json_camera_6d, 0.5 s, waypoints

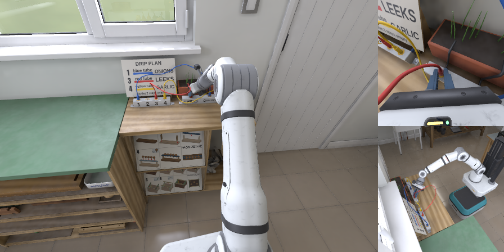R 16 -183 963, -41 23 88, 79 -40 47, 13. Camera 566, 0 -75 -66
{"arm": {"position": [0.016, -0.183, 0.963], "rotation": [-0.465, -0.885, 0.017, 0.785, -0.403, 0.470], "gripper": 0.013}}

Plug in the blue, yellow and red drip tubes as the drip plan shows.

{"arm": {"position": [0.016, -0.183, 0.963], "rotation": [-0.465, -0.885, 0.016, 0.785, -0.404, 0.470], "gripper": 0.030}}
